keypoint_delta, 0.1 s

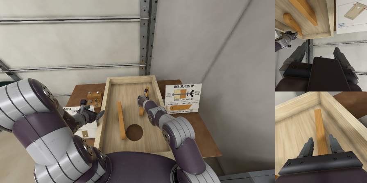R 71 783 656, 19 65 74, 97 -1 -24, 52. L -276 576 376, 12 61 78, -95 -17 28, 94. Base. Camera 925, 0 73 69, 100 0 0

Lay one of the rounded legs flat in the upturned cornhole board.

R501518510500501499500501499 L500500500
